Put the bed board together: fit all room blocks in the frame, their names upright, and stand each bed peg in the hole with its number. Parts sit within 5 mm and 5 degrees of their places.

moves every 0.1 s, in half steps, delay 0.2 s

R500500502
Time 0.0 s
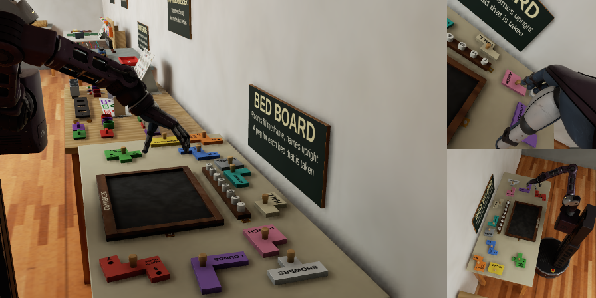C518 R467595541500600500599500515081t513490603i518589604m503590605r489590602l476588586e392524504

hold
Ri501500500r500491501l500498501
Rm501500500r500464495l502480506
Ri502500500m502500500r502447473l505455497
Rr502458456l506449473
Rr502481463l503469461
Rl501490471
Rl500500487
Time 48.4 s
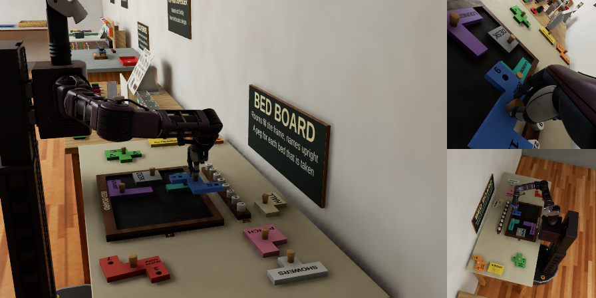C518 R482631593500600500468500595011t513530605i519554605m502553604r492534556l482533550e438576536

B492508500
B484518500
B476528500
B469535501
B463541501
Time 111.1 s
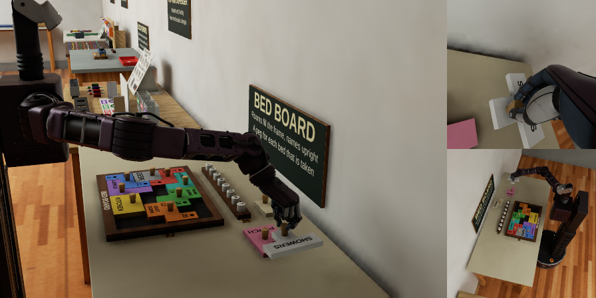C518 R536631515500600501593500463012t512529605i518553604m502553604r492534555l482533550e456573491

R424498577500448500500e472498467
R423500579500448500500e477500474
R424500577502448502500e480498479
R424500577502448502500
R425498578500448500500
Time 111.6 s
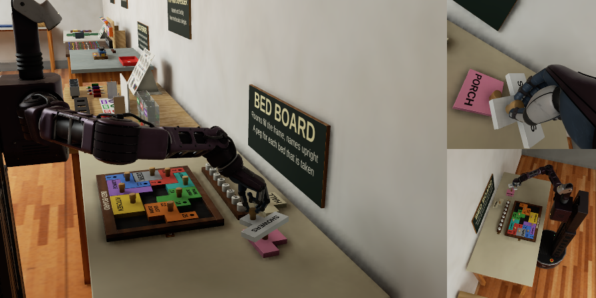C518 R517631535500600500600500508012t512529605i518553604m502553604r492534555l482533550e449572483

R423500579500446500500
R424500577500446502500
R424500577502448502500
R425500580502448502500e512494511
R425500580500448500500e520490523
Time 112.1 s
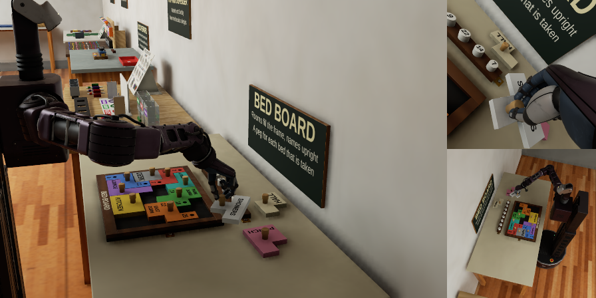C518 R497631554500600500585500553012t512529605i518553604m502553604r492534555l482533550e448572483

R426502576500448500500
R432504569500452500500
R441508561502460502500
R460520542502472502500
R476534523500484502500
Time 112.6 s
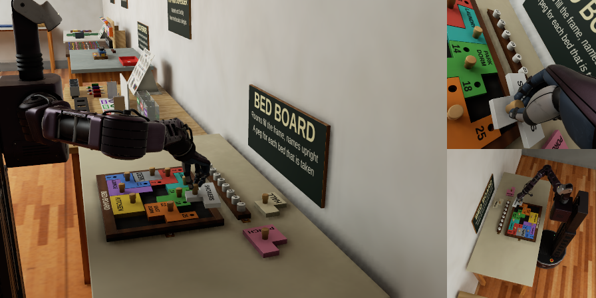C518 R479632573499600500554500584012t512529605i518553604m502553604r492534555l482533550e454571490

R490538510500494502500
R497536503
R498522502
R498508502
hold
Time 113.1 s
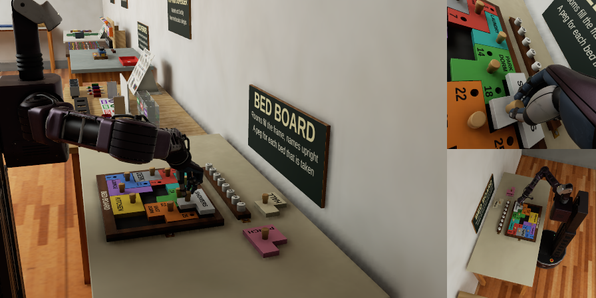C518 R476640576498600500548501588012t512529605i518553604m502553604r492534555l482533550e457575492

hold
R498496502498502498500
R498496502495504495500
R496496501493504494500
R496496499493504496500
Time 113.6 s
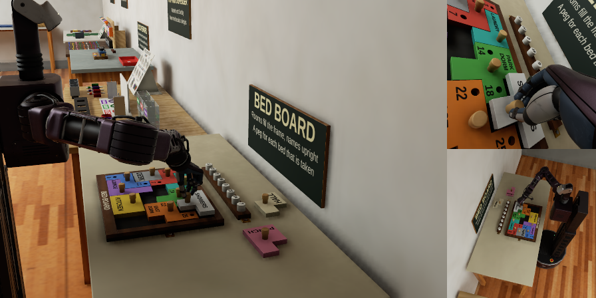C518 R476640576499600498550502587012t512529605i518553604m502553604r492534555l482533550e457575493

R496500499
R498506502
R498510502
R498510502
R498510502
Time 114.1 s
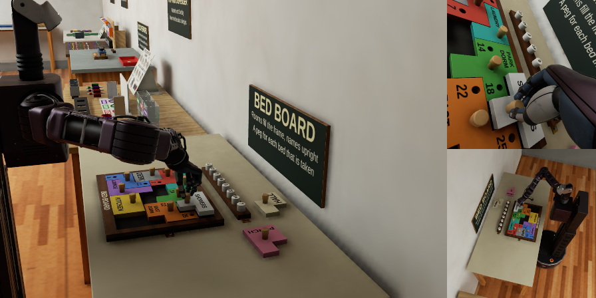C518 R476641576501600495551504586012t512529605i518553604m502553604r492534555l482533550e457576494

R498510502
R498510502e502500502
R498510502
R500508502
R500506502
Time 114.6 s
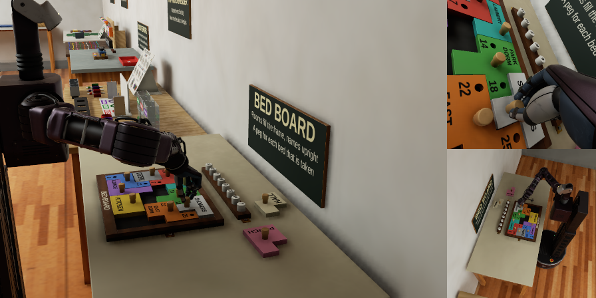C518 R476644576501600495551504586012t512529605i518553604m502553604r492534555l482533550e458577494

hold
R498500502
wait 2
Rt501515495i499493497m501493497
Rt500505499i500497499m500498499
Rt500499500i500501500m500501500
Rt500497500i500503500m500503500
Rt500495499i500505500m500505500
